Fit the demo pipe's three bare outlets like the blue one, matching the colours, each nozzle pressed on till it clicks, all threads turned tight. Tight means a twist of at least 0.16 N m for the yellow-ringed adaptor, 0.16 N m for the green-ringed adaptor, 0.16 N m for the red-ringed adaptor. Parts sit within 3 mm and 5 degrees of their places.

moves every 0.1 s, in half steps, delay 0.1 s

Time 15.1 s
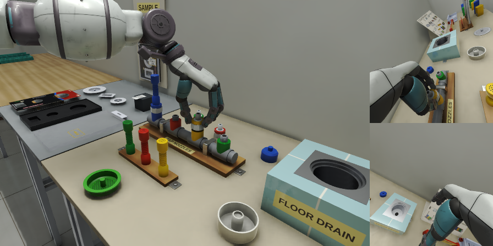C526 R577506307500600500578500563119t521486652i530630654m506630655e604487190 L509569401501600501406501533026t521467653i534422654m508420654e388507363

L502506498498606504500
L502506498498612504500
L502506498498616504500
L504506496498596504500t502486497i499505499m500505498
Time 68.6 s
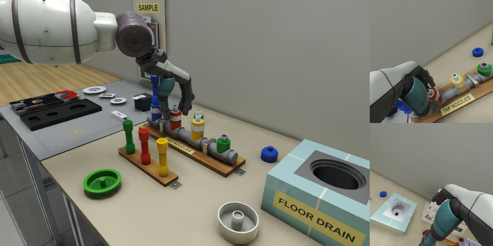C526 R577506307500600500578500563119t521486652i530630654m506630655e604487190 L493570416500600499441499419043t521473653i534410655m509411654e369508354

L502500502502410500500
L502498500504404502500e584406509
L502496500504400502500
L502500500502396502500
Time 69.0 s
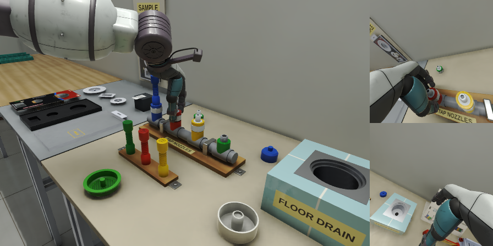C526 R577506307500600500578500563119t521486652i530630654m506630655e604487191 L493571416501600500501500400043t521473653i534410655m509411654e384493356

L502500502502394502500
L502500500502394504500
L502498498502402504500t500496500i500503500m500502500
L502500498500432502500t500493500i500507500m500505500
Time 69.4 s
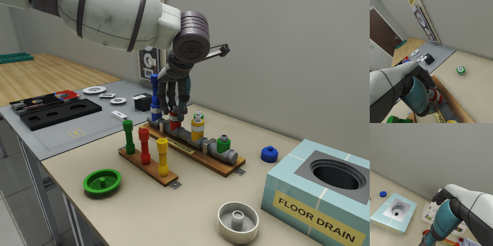C526 R577506307500600500578500563119t521486652i530630654m506630655e603487191 L493571416501600500566500425041t522473653i534411655m509411654e408481358

L502500500500466502500t500490500i500510500m500508500
L498500500500492502500t500489500i500511500m500510501
L498500500500516502500t500501499i500505499m500511500
L498500502498558500500t501494498i499505498m500501499
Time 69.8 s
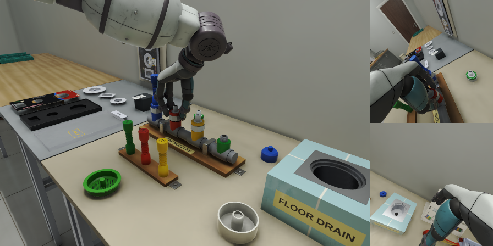C526 R577506307500600500578500563119t521486652i530630654m506630655e604487190 L493571416500600501574500433029t522469654i535418656m509419656e412480358

L498502502498596500500t501483495i498509497m499504497
L498500500498616500500t502472492i498512496m499507495
L498500498500618500500t502470491i498513496m499509496
L498500500500610498500t502472492i498514496
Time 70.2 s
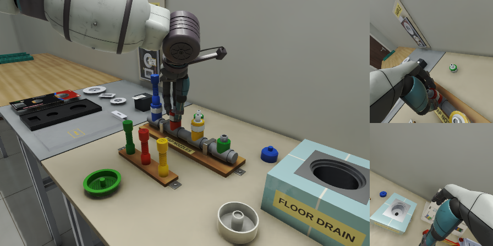C526 R577506307500600500578500563119t521486652i530630654m506630655e604487190 L493571416499600500512500401027t522467653i534419655m508420654e389489356

L498500500500602496500
L498500502498594498500e414586489
L498500502498588498500
L500500500498582498500
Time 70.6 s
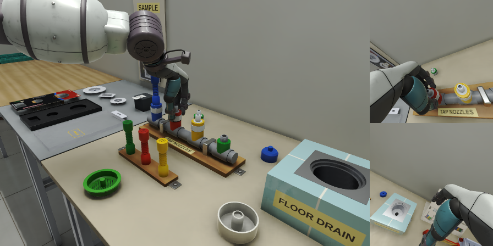C526 R577506307500600500578500563119t521486652i530630654m506630655e604487190 L493571417499600500443500418027t522466653i535418655m508420654e371505354

L500500500498580498500
L500500502498578498500
L500500500498576498500
L500500500498576498500
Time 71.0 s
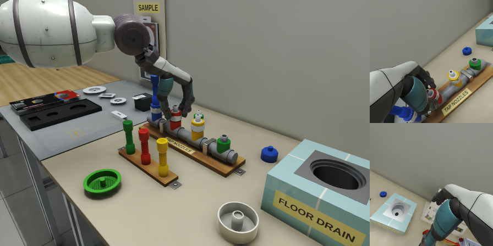C526 R577506307500600500578500563119t521486652i530630654m506630655e604487190 L493571417500600501412500452027t521466653i535418655m508419654e368514354

L500500500498576500500
L500500500498574500500
L500500500498576502500
L500500500498582500500
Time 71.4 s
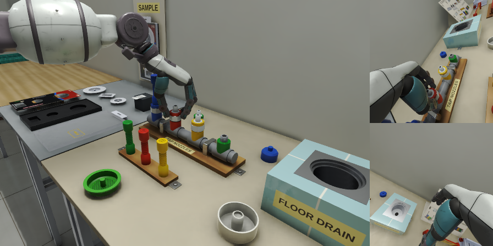C526 R577506307500600500578500563119t521486652i530630654m506630655e604487190 L493571417500600501400500509027t521466653i535418655m508419654e374512358

L500500500498586500500
L502500500498574500500t501487497i499508498m500505498
L502500498500546502500t501500500i500501500m500501500
L502500498500522502500t500501500i500499500m500499500
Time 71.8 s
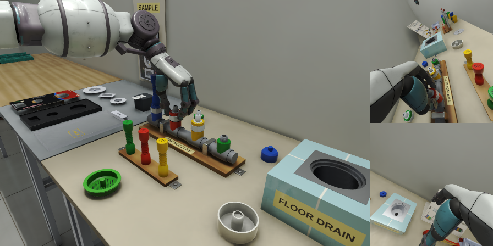C526 R578506307500600500578500563119t521486652i530630654m506630655e604487191 L493571417500600500413500549029t521468654i535418655m508419654e387507362

hold
Li500498500m500498500
Lt500499500m500498500
L500500500t500503500i500495500m500494500
Lt500506499i499494499m500493500
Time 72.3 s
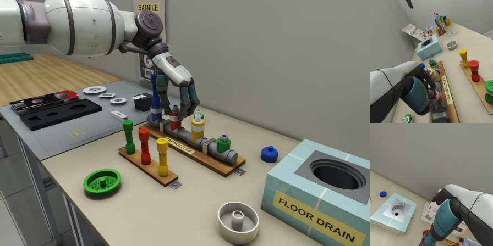C526 R577506307500600500578500563119t521486652i530630654m506630655e604487190 L493571417500600500414500551033t521469654i535416655m508417654e388507363

L498500500500484500500t501506499m501495500
L498500500500448500500t501503500i499498500
L498500500502420500500t501500500
L498498500502412500500
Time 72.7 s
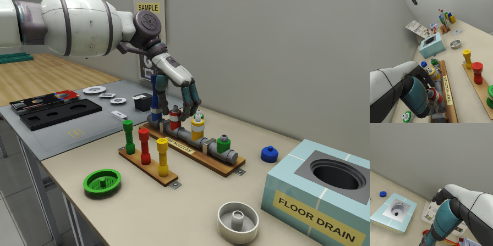C526 R578506307500600500578500563119t521486652i530630654m506630655e604487190 L493571417499600500405499531044t521475653i534410655m509411654e380509360

L500498498502416498500
L502498500502420498500
L502500500502424498500
L500498500502426500500
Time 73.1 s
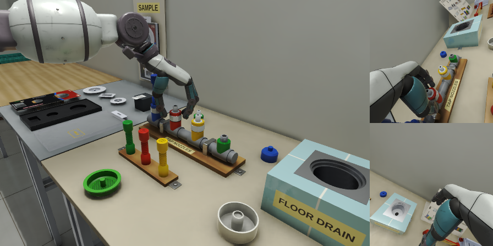C526 R577506307500600500578500563119t521486652i530630654m506630655e604487190 L493571417499600499405499469043t522474653i534411655m509411654e370512355

L500500500502426500500
L500498500504426500500
L500500500504426500500e506486500
L500500500502422500500e518490507
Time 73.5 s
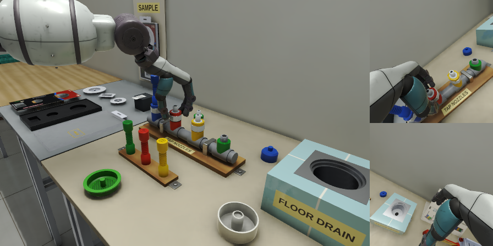C526 R577506307500600500578500563119t521486652i530630654m506630655e604487191 L493570417500600500432500427043t522474653i534411655m509411654e369508354

L500502500502416500500
L502498502502410502500
L502498500504404502500e586406511
L502498500502400502500
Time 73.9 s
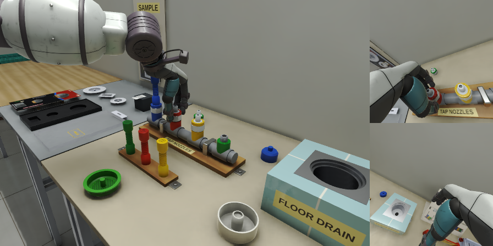C526 R577506307500600500578500563119t521486652i530630654m506630655e603487191 L493571417500600499477499403043t522474653i534411655m509411654e379497356

L502500500502396502500
L502500500502394502500
L502500500502394504500
L502500498500404504500t500498501i500503500m500501501
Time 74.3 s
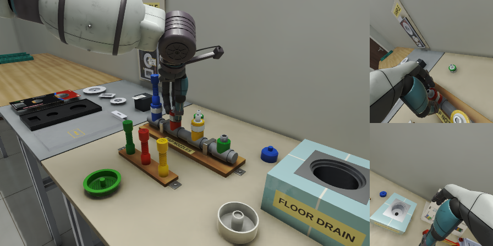C526 R577506307500600500578500563119t521486652i530630654m506630655e604487191 L493571417501600500554499416043t522474653i534411655m509411654e402483358

L502498498500434504500t500495501i500507500m500505501
L500500500500468502500t500491500i500510500m500508500
L500500500500496502500t500489500i500511500m500511500
L498500500500520502500t500489500i500501500m500511500
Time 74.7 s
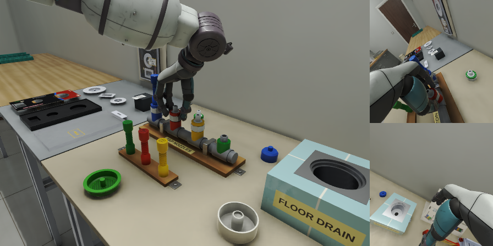C526 R578506307500600500578500563119t521486652i530630654m506630655e604487190 L493571417500600500577500436031t522469654i534418655m509417655e412480358

L500500500500562500500t500497499i500503499m500500499
L498502500498598500500t500487496i499508497m500504497
L498502500498618500500t501478492i498513496m499509494
L498502500498618498500t502474492i498514496m499512495
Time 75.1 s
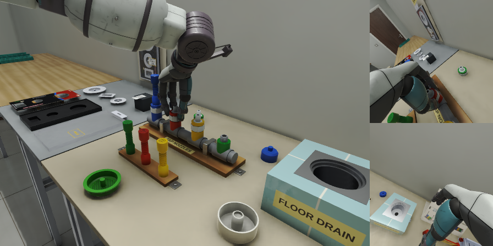C526 R578506307500600500578500563119t521486652i530630654m506630655e604487190 L493571416499600500530500405028t522467653i534419655m509419654e395486357

L498500500500610498500
L498500500500600498500t501474492i498515496m500511496
L498500500498592498500i497515496m500511496e418586489
L498500500498586498500
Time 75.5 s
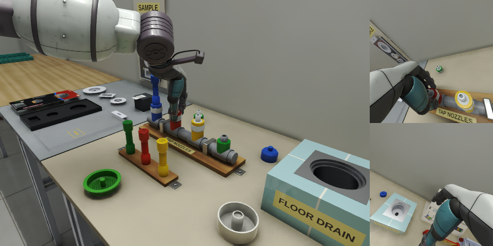C526 R577506307500600500578500563119t521486652i530630654m506630655e604487190 L493571417499600501468500405027t522467653i535419655m508419654e374503355

L498500500498582498500
L498500500498580498500
L498500500498578498500
L500500500498576498500
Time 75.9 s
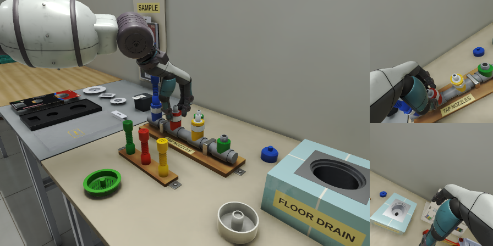C526 R577506307500600500578500563119t521486652i530630654m506630655e604487190 L493571417499600501422500437027t522466653i534419655m508419654e367514354

L500500500496576500500
L498500500496576500500
L498500500498574500500
L498500500498576500500
